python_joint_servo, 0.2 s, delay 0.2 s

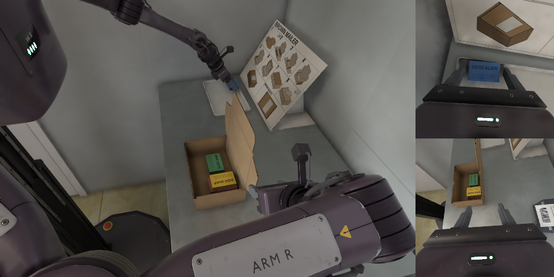R joints 52 44 -53 64 -79 17 11, 532 -190 990, -5 71 -71, 100 1 -6, 60. L joints 47 42 -73 32 -22 2 78, 640 499 822, 57 5 -82, 8 -100 0, 87. Torso joints 871. Base. Camera 353 -466 1456, 12 70 -71, 98 -19 -2
right.servo_j([0.900, 0.760, -0.930, 1.125, -1.386, 0.304, 0.196])
right.gripper.move(0.060)
left.servo_j([0.822, 0.729, -1.278, 0.563, -0.384, 0.039, 1.367])
left.gripper.move(0.087)
torso.move(0.871)
base.move(0.000, 0.000, 0.000)

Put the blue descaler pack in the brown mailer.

left.servo_j([0.822, 0.729, -1.278, 0.563, -0.385, 0.039, 1.367])
left.gripper.move(0.061)
